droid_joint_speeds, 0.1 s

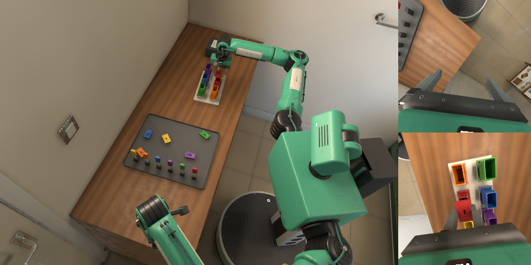R joints 87 116 -84 99 -87 93 -87, 264 -743 953, 0 2 -100, 94 -34 0, 31. L joints 109 29 -92 87 106 -97 59, 617 117 1092, 0 0 -100, 0 100 0, 110. Torso joints 572. Base. Camera 558 349 2052, -11 -54 -84, -99 11 6

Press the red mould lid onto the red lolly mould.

[-0.04, 0.00, -0.16, 0.01, -0.01, -0.20, -0.01, 1.00, 0.00, 0.00, 0.00, 0.00, 0.00, 0.00, 0.00, 0.00, 0.000, 0.000, 0.000, 0.00]
